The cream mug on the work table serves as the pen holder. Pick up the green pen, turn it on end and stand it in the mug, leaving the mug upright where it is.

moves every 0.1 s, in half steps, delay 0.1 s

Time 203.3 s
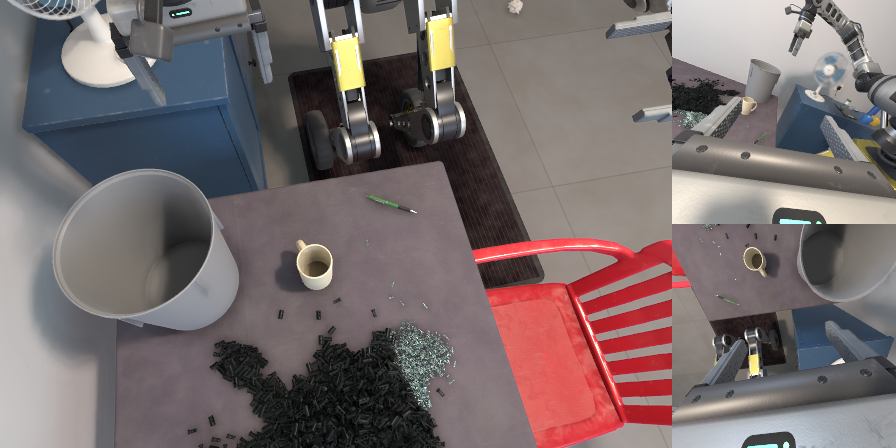C567 R468590331500600500404500474110e432540393 L594599344401507487486483598110e641622418

hold
R504504502502506498500
R512508505504512496500
R520514509508522492500
R527518513509530489500
R531520512511534487500
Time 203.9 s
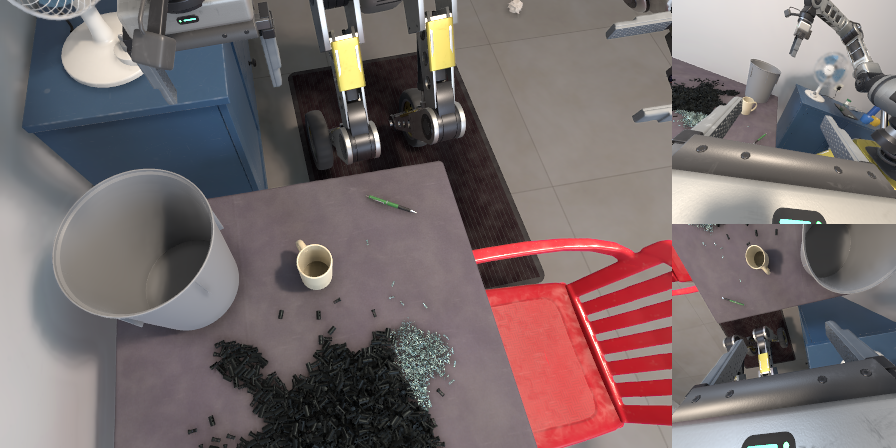C567 R471592332504600503401505485110e432540392 L594599344401507487486483598110e641622418

R533520512511536487500
R535522512511536487500
R535520512511536487500
R533520512511536487500
R533520512511534487500
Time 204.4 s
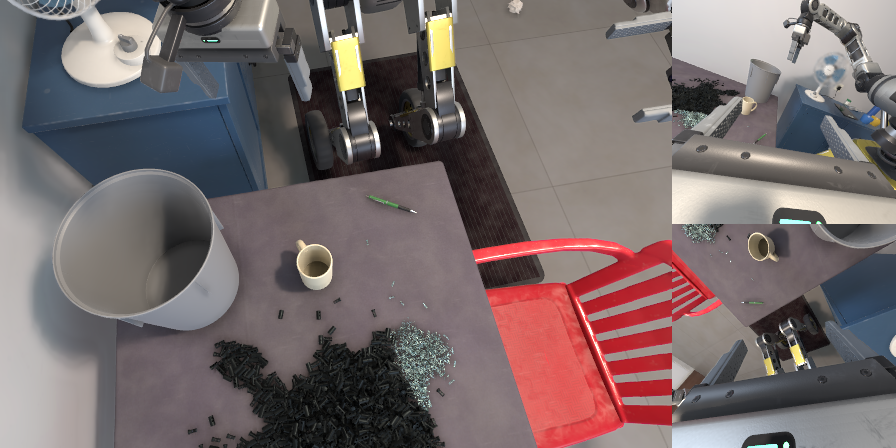C567 R480598335518598510403516520110e432541391 L594599344401507487486483598110e641622418

R535520510511534487500
R534520508509536487500
R534520508509536487500
R532518508511534487500
R532518508511534487500
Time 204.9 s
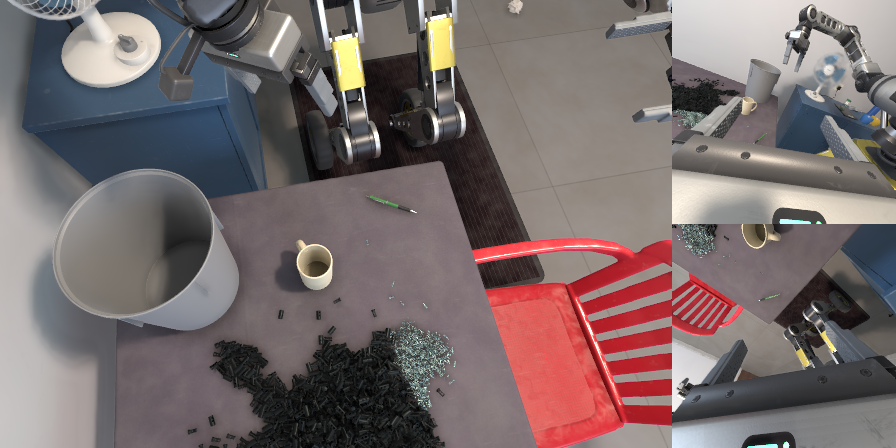C567 R489603338533594511417523552110e431543391 L594599344401507487486483598110e641622418

R534518508511536487500
R532518506511536487500
R532518506511534487500
R532518506509534487500
R532518504509536487500
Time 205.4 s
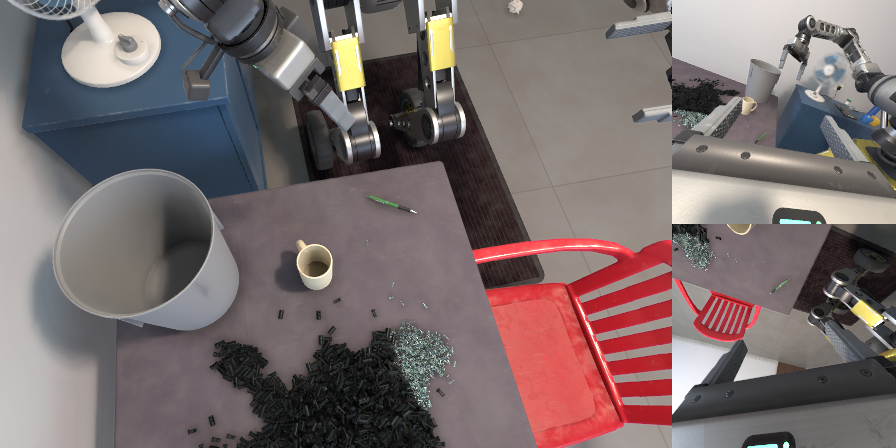C567 R498608340546588508441524578110e429545391 L594599344401507487486483598110e641622418

R532518504511536487500
R530518502511534487500
R530518502511534487500
R530520502511536487500e494510500
R530518504511536487500e494512498
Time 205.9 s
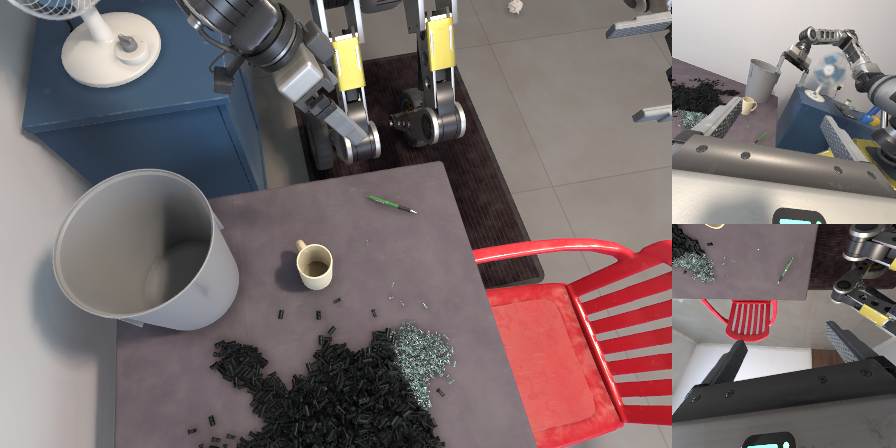C567 R507613341557582499473520594110e428546391 L594599344401507487486483598110e641622418

R530518502509534487500e498504498
R528518503509534489500
R528520503511536489500
R526518503511536487500e512490493
R526518501511536487500e512492491
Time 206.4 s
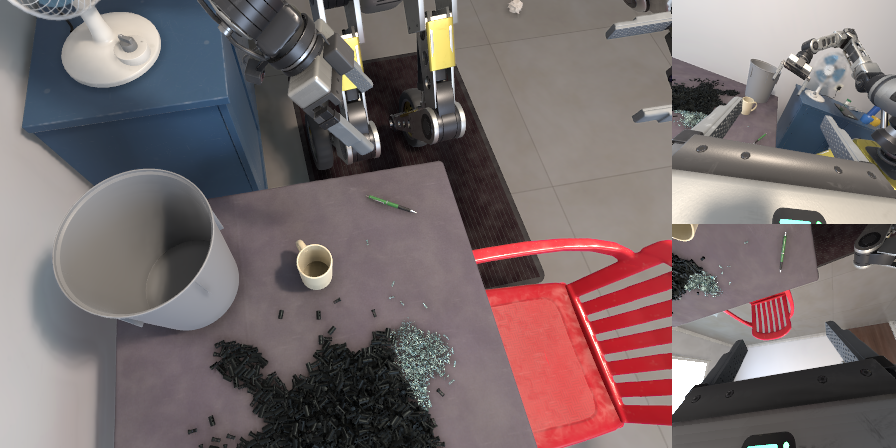C567 R515619341564576487507511599110e429546390 L594599344401507487486483598110e641622418

R524516501509532487500
R520514501507528490500
R514512501508522494500
R510508501506516496500
R508504500502508496500
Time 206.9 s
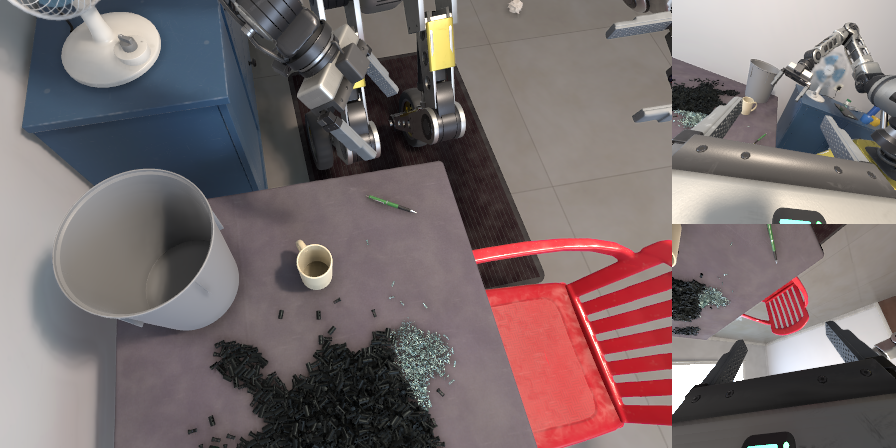C567 R520622342566572476533501594110e434541388 L594599344401507487486483598110e641622418

R504502502500504498500
hold
R500500500
hold
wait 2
R500504500 L500504500
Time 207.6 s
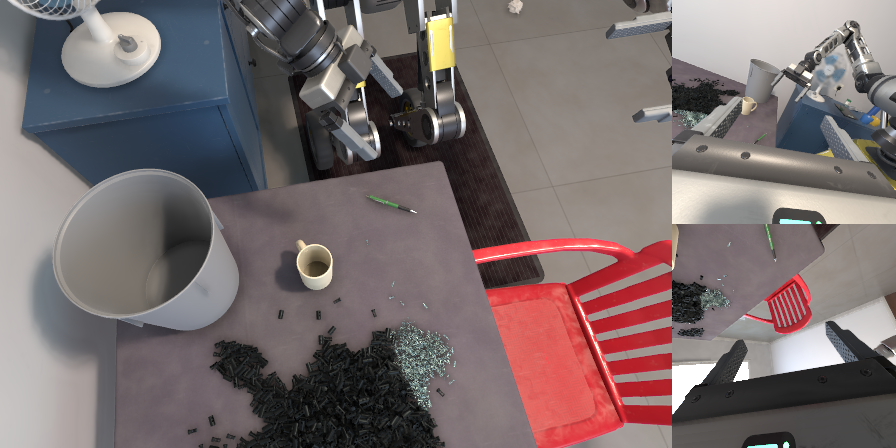C567 R521623342566571474536500593110e436540387 L594599344401507487486483598110e641622418

R500512500e498514498 L500512500e500510500
R500522500e498526500 L500524500e500524500
R500534500e500536502 L500534500e500536500
R500544500e502542500 L500542500e500542500
R500552500e502548494 L500550500e498546502
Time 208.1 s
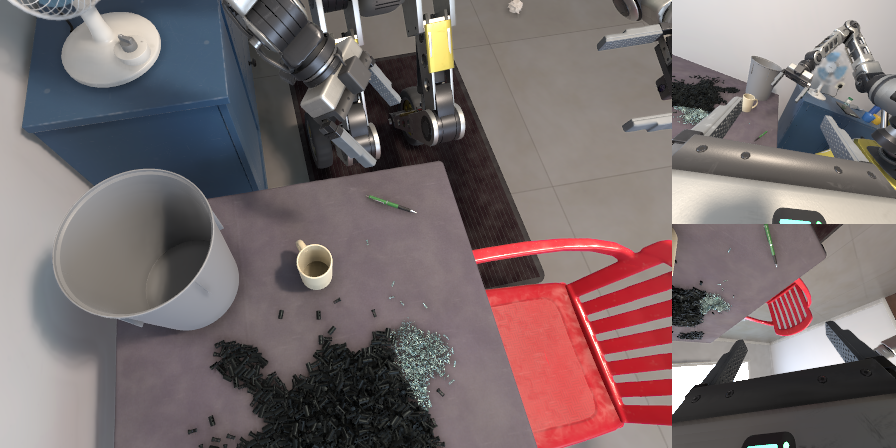C567 R521628342566571474536501593110e436544386 L594604344401507487486483598110e641626418

R500550500e502546494 L500550500e498544502
R500544500e500542498 L500546500e500542500
R500540500e500542500 L500542500e500542500
R500542500e500542500 L500542500e500542500
R500540500e500540500 L500538500e500540498
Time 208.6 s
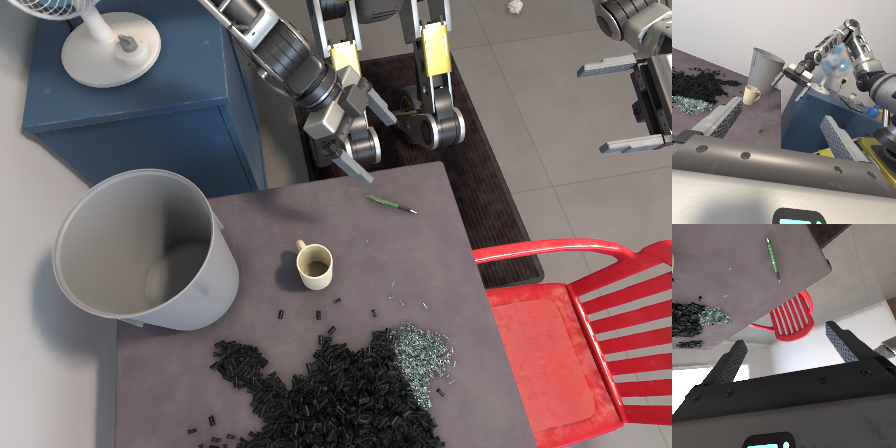C567 R521642342566571474536501593110e436556386 L594618344401507487486483598110e641638419

R500540500e500540500 L500540500e500540500
R500538500e500540502 L500538500e500540500
R500540500e500540500 L500540500e500540500
R500538500e500538500 L500536500e500538500
R500538500e500538500 L500538500e500538500
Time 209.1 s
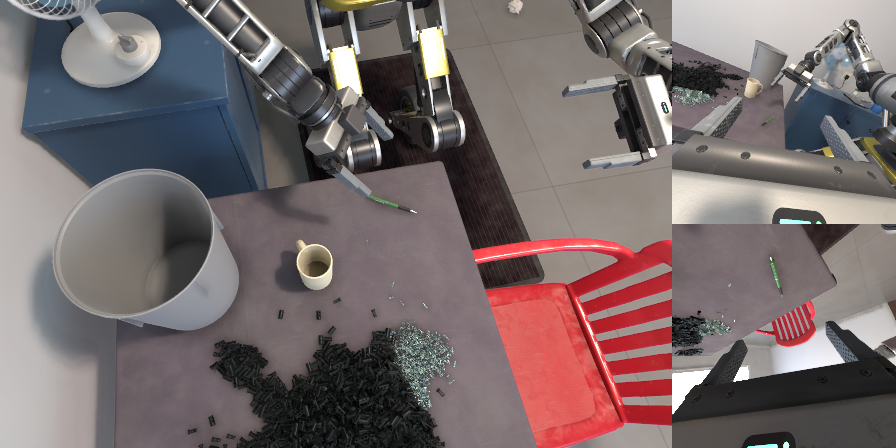C567 R521653342566571474536500593110e436567386 L594629344401507487486483598110e641649418

R500540500e500540500 L500540500e500540500
R500542500e500540500 L500542500e500540500
R500538500e500540502 L500538500e500540500
R500540500e500540502 L500540500e500540500
R500542500e500542500 L500540500e500542500
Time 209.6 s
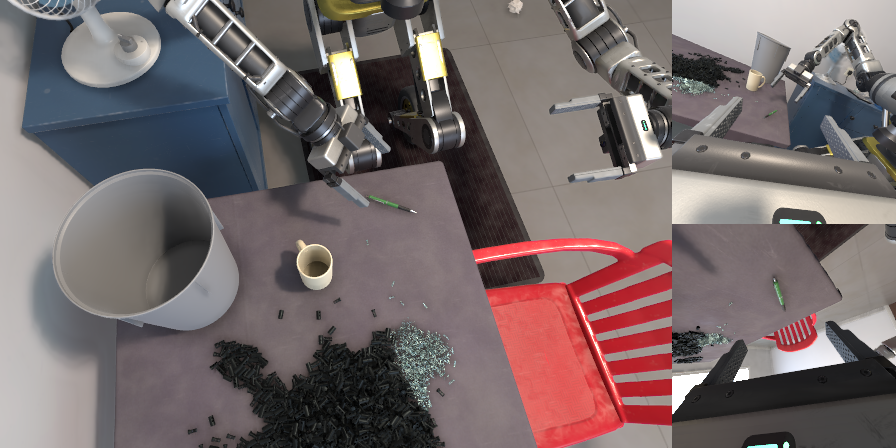C567 R521663342566571474536501593110e436578386 L594639344401507487486483598110e641660419

R500538500e500540502 L500538500e502540498
R500526500e498536508 L500528500e502536496
R500514500e498522506 L500514500e502522498
Re500508502
hold
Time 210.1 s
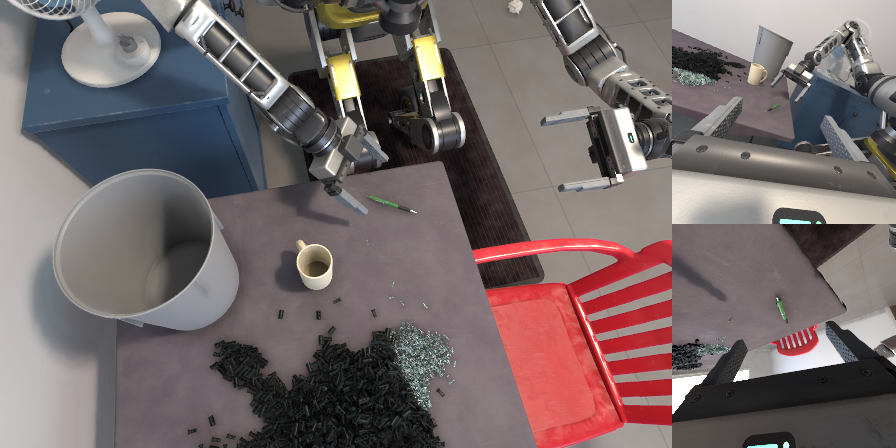C567 R521670342566571474536500593110e436587387 L594646344401507487486483598110e641669418

hold
R504518500500500500460
R508534498500500500460
R508544496502500500460
R506546498500500500460
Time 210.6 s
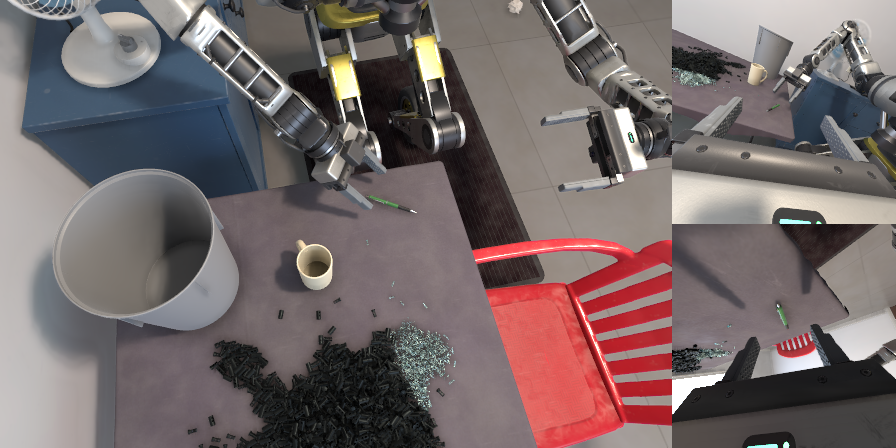C567 R522675341566571474536500593068e438588384 L594647344401507487486483598110e641669418

R504538500
R502526500
R500518498
R500512500
hold
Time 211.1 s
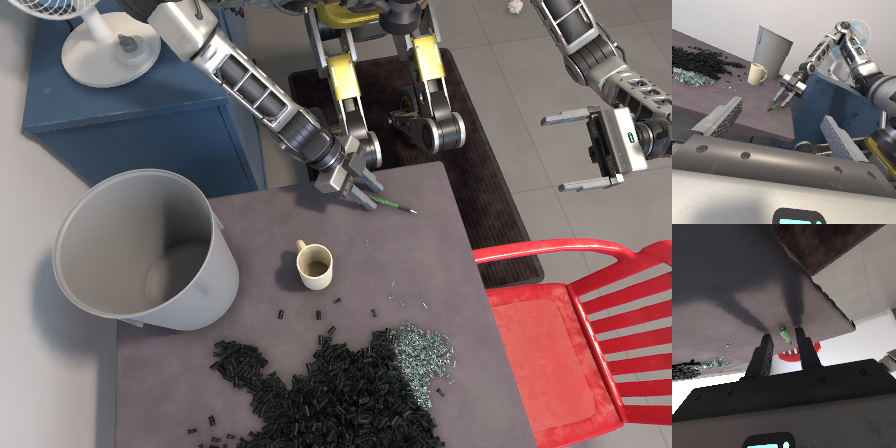C567 R522683341566571474536500593032e440592378 L594647344401507487486483598110e641669418

hold
hold
R500502500500500500491
R500504500
R500504500500500500491
hold
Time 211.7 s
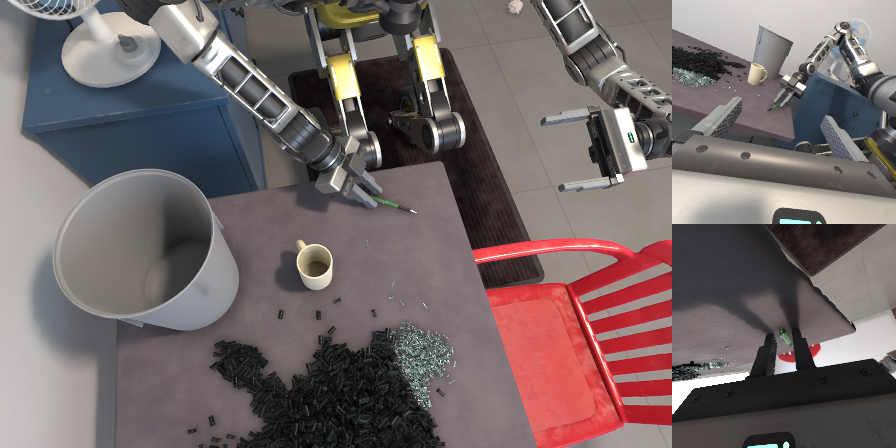C567 R522683341566571474536500593023e441593377 L594647344401507487486483598110e641669418

R500502500500500500494
hold
R500502500500500500497
hold
R500502500502500500497
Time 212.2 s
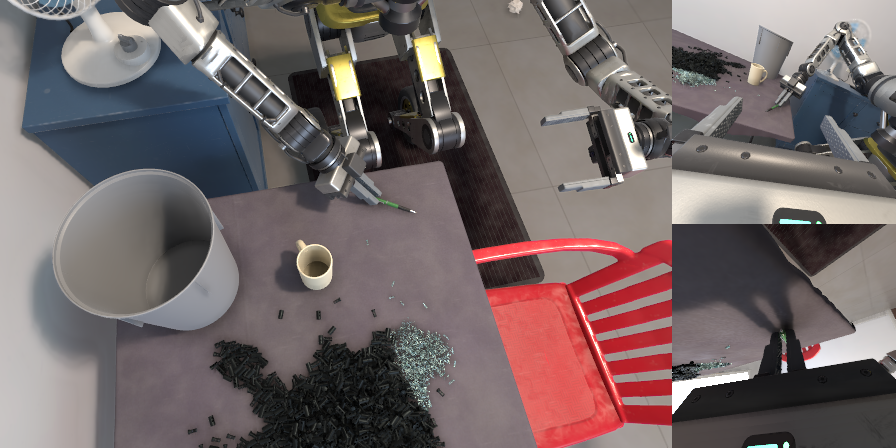C567 R523683341566571474536500593008e441593377 L594647344401507487486483598110e641669418

R500498498500500500497
R494482492494498502497
R487462487486496507497
R481448481479492511497 L500500500
R477442475473490513497
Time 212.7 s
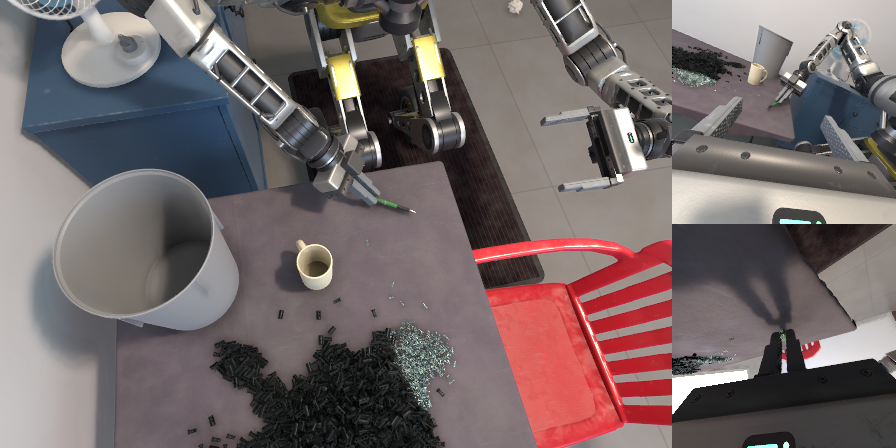C567 R521680340565571472534505594008e440590380 L594647344401507487486483598110e641669418

R475440473469488516497
R475442473469488518497
R475446473471488520497
R473448473471488520497
R472452471471488522497
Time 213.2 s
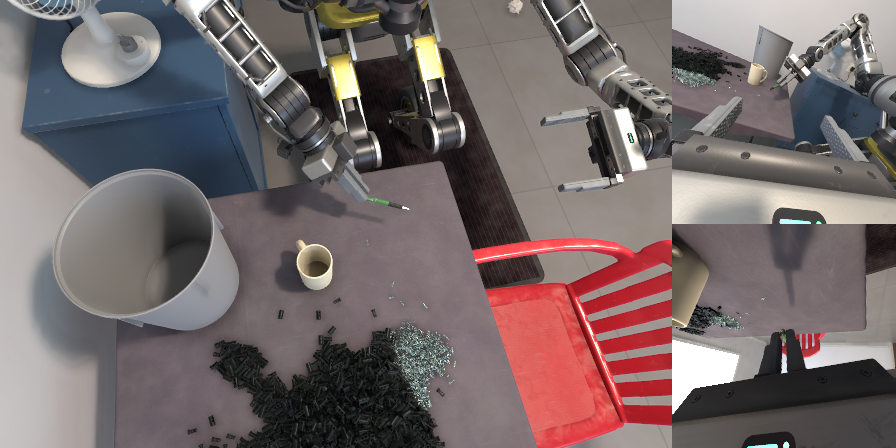C567 R515665334559571461523532592008e441578391 L594647344401507487486483598110e641669418

R472454471473488521497
R472458471475488523500
R470460470475488525500
R472464469475488525500
R472466471475488525500
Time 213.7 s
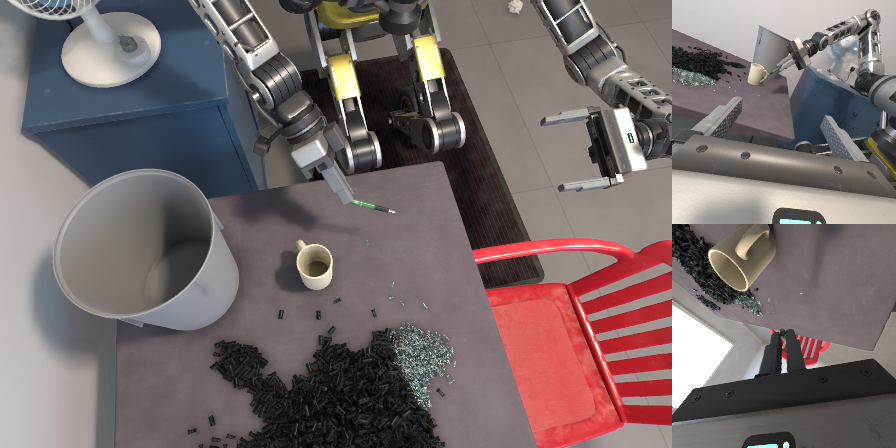C567 R507652325548571448501559581008e442572400 L594647344401507487486483598110e641669418

R470470472477488527500
R470472472479488529500e507490510
R472474471481490529500e500496504
R472476471481490529500e500500502
R472480471482490531500e500502500
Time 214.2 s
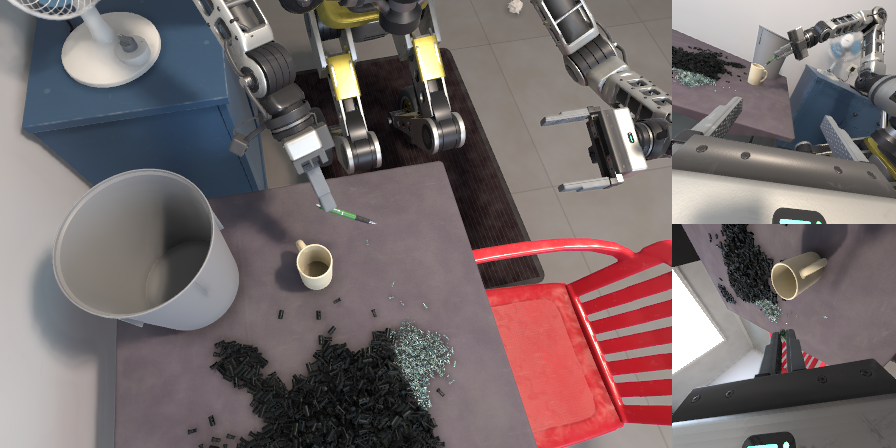C567 R499644318536570439476571566008e444569403 L594647344401507487486483598110e641669418

R472484471484488531500e498504496
R472486471486488533500e496506492
R473488473488488533500e493508490
R475492475488490533500e495508488
R475494475490490533500e495510486
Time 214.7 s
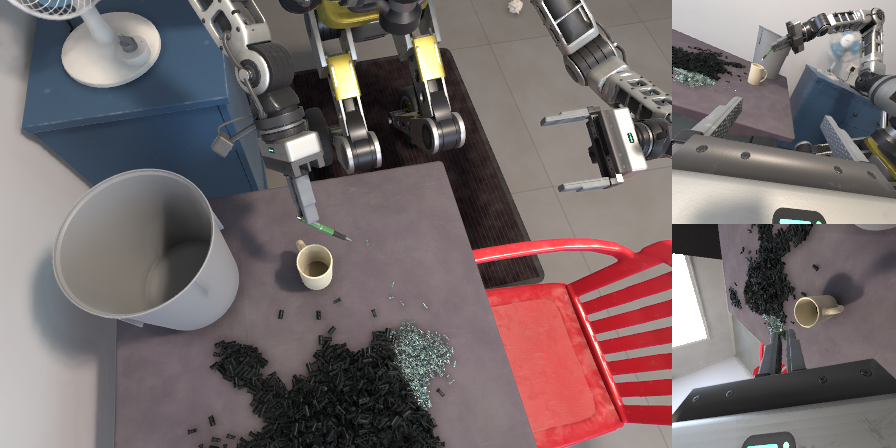C567 R492639310523569432448568552008e443571402 L594647344401507487486483598110e641669418

R475498475490490535500e497512484
R475498477492490534500e497512484
R481500481493490528500e493514484
R485500487497494520500e489516485
R492502492499496512500e489516489
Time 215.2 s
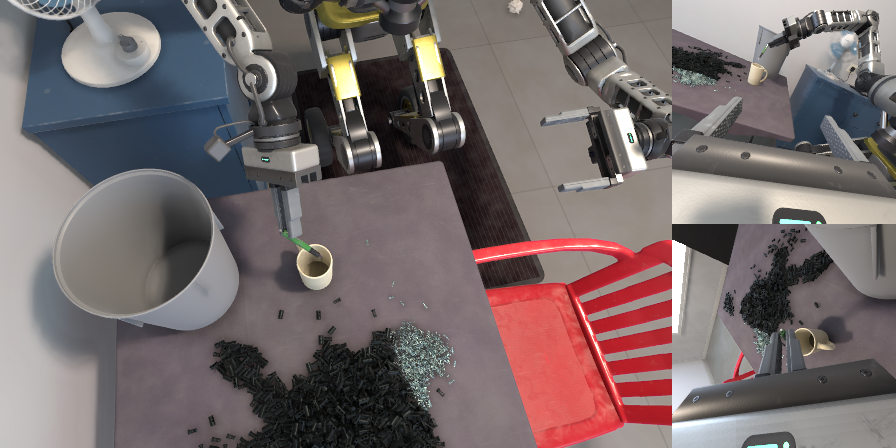C567 R485639304509568427425553541008e441574398 L594647344401507487486483598110e641669418

R496502496498498506500e490512495
Re494508496
hold
hold
R506516500500498508500e503506486
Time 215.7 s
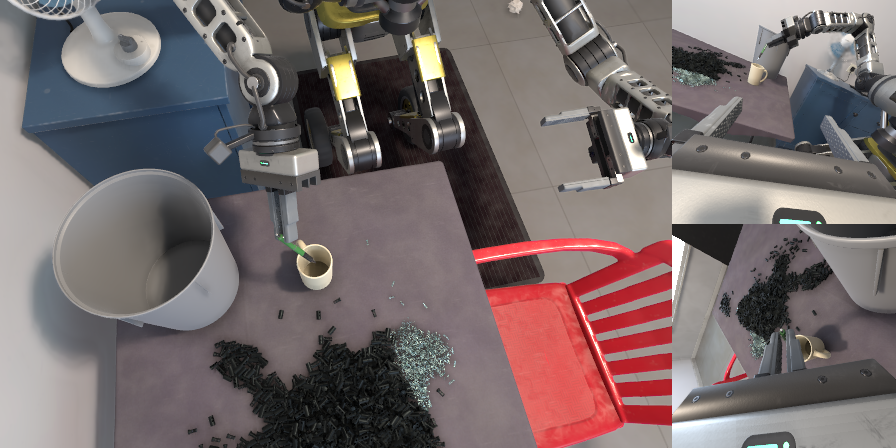C567 R484639303506568427422548539008e439577396 L594647344401507487486483598110e641669418

R514532497501494518500e508512470
R520548495501492528500e516518453
R524556495500490534500e523522443
R526562495500488536500e527526439
R526560495500490532500e529530440
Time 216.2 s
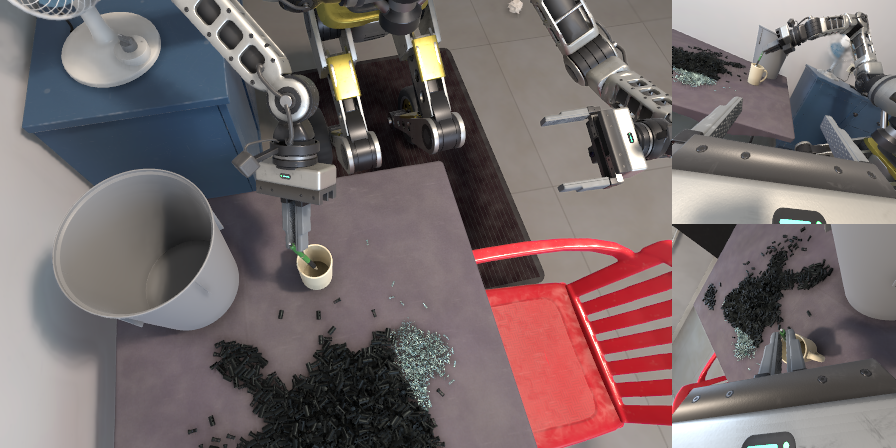C567 R488648302497569427412532534008e443580387 L594647344401507487486483598110e641669418

R520552495499492524500e521532451
R514540495499494516500e510532463
R506526496e499528478
R502516498e495520488
R500508500e496512496
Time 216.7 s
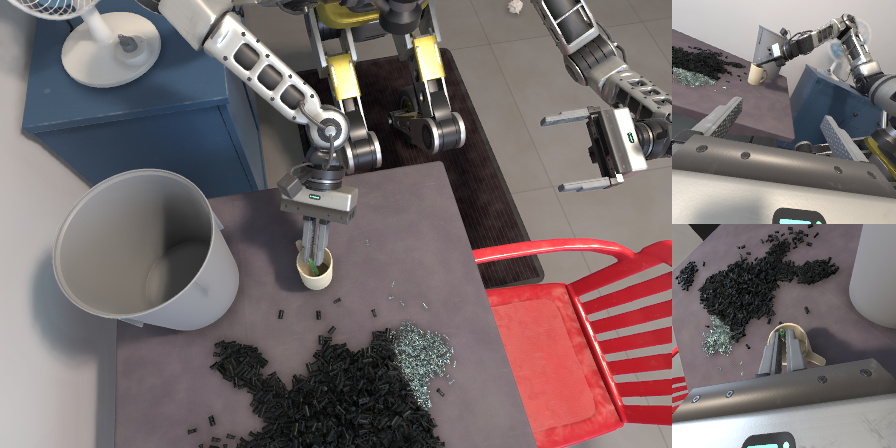C567 R493660301488567427405514528008e447588375 L594647344401507487486483598110e641669418

Re500506498
hold
hold
R500500500500500500510
hold
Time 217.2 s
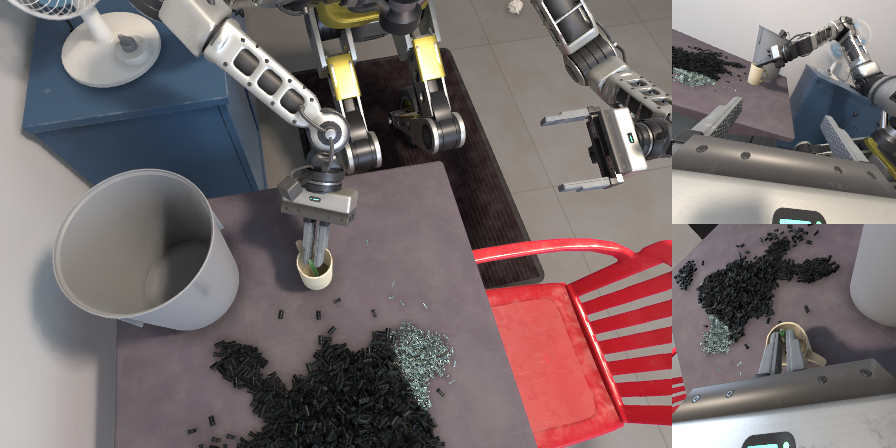C567 R493662301488567427405514528008e446589375 L594647344401507487486483598110e641669418

hold
hold
R500492506
R503478520
R506456536
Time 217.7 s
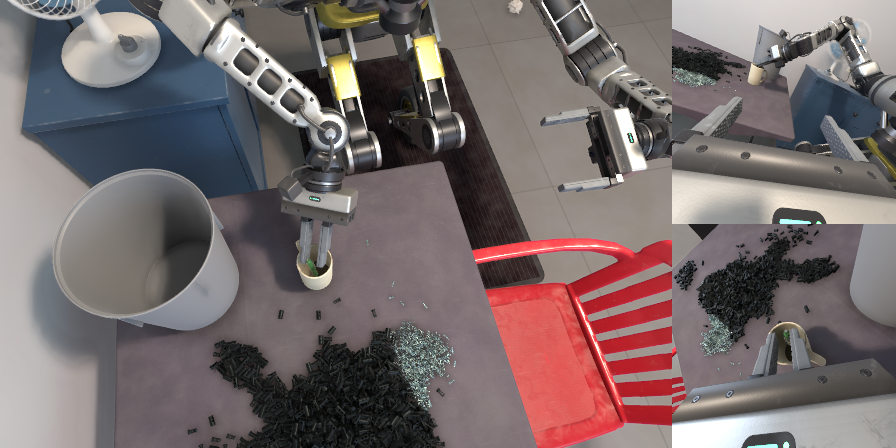C567 R493661301488567427405514528018e446589375 L594647344401507487486483598110e641669418

R509434552
R509426556500500500540
R509432550500500500540
R506446538502502500540
R505460526502502500540
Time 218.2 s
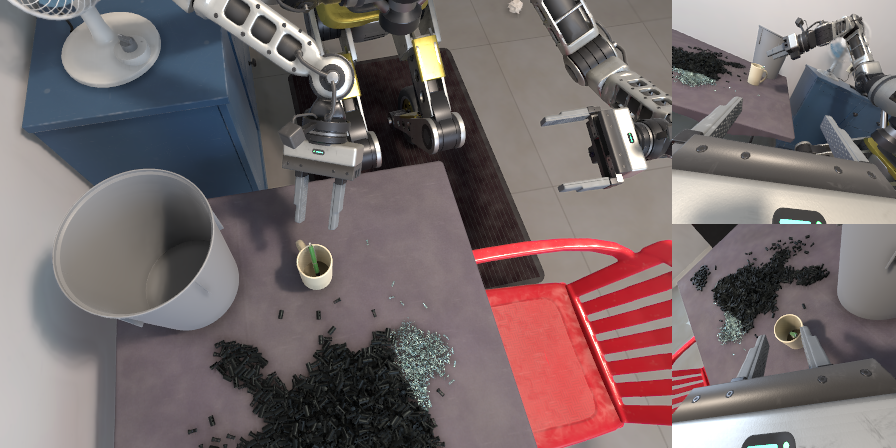C567 R495645313488567426405515528058e442582385 L594647344401507487486483598110e641669418

R503476514500500500540
R500492506
R500500502
hold
hold
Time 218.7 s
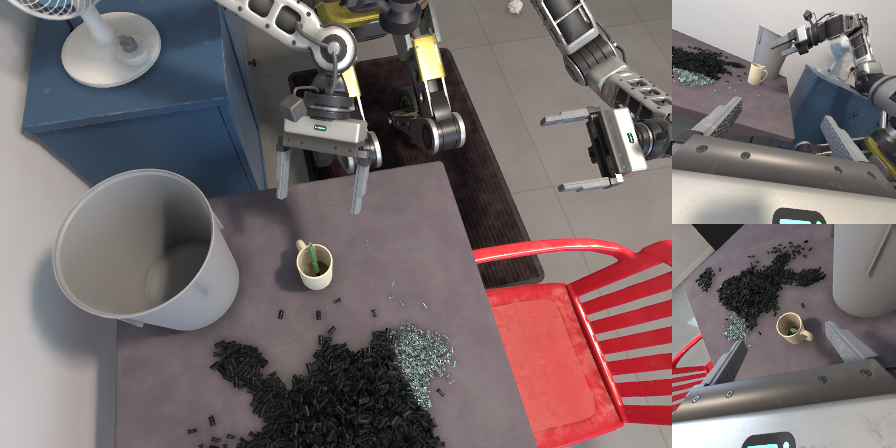C567 R495640317488567427405515529110e441580389 L594647344401507487486483598110e641669418

hold
hold
hold
hold
hold
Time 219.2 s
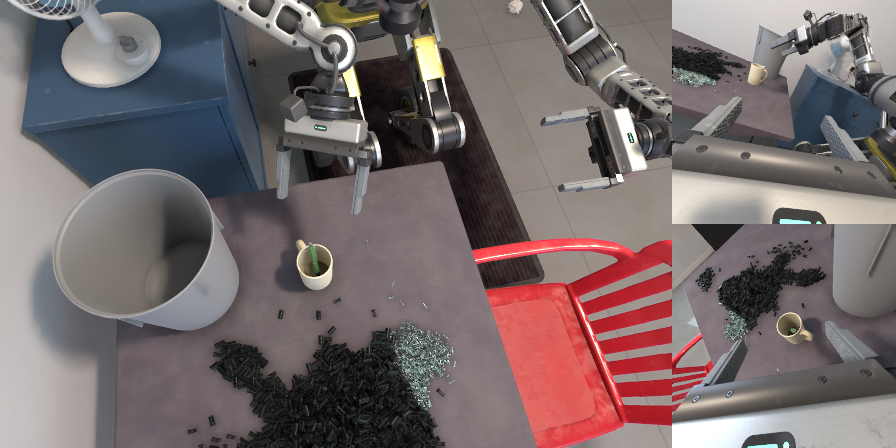C567 R495640317488567427405515529110e441580389 L594647344401507487486483598110e641669418

hold
hold
hold
hold
hold
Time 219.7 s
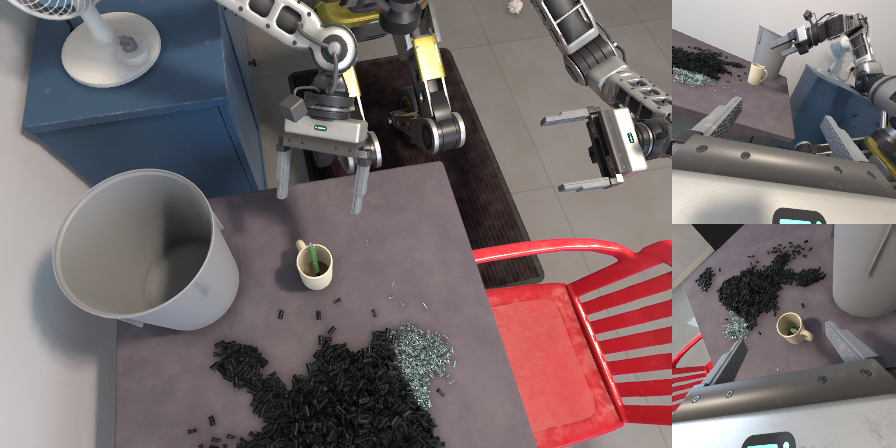C567 R495640317488567427405515529110e441580389 L594647344401507487486483598110e641669418

hold
hold
hold
hold
hold
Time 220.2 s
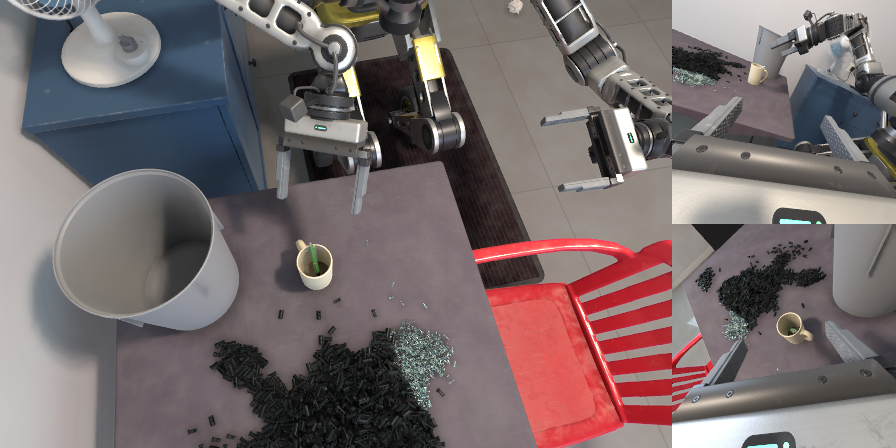C567 R495640317488567427405515529110e441580389 L594647344401507487486483598110e641669418

done
